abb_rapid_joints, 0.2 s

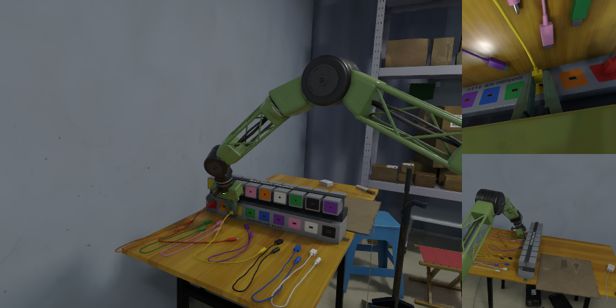R joints 6 59 71 -31 52 104, 1051 -204 38, 0 -41 -91, 100 0 -1, 16. Torso joints 574. Base. Camera 457 751 472, 53 -83 -18, -84 -54 1
MoveAbsJ [6.1,59.0,71.1,-31.1,51.9,103.8], vmax, fine, tool0;
g_MoveTo 15.5;
Set_torso [574.2];
Set_base [0.0,0.0,0.0];

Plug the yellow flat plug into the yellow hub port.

MoveAbsJ [6.5,59.0,71.1,-30.9,51.4,103.4], vmax, fine, tool0;
g_MoveTo 8.6;
Set_base [0.0,-0.1,0.0];
